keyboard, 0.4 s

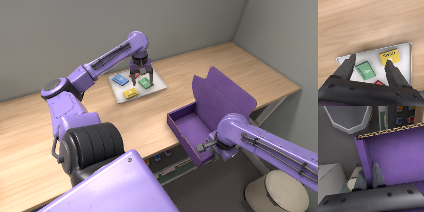R 215 592 233, 0 100 0, -47 0 88, 13. L -81 516 582, 1 100 0, -100 1 -3, 75. Base. Head 53 50. Camera 1476, 0 77 64, 100 0 0

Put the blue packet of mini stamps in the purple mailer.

R> x13 L> a67 f12 w54 q23
